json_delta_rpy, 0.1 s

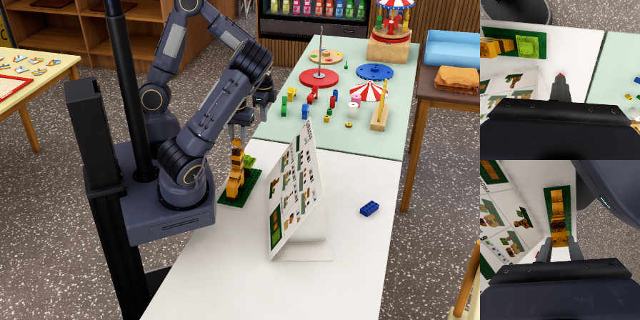R 302 33 208, -1 0 -100, -76 65 0, 31. L 439 135 205, 0 0 -100, 64 77 0, 0. Base. Camera -112 -1301 1118, 24 78 -58, 94 -33 -5

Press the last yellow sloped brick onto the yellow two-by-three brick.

{"right": {"position": {"x": 0.3, "y": 0.0, "z": -6.6}, "grip": 0.00}}
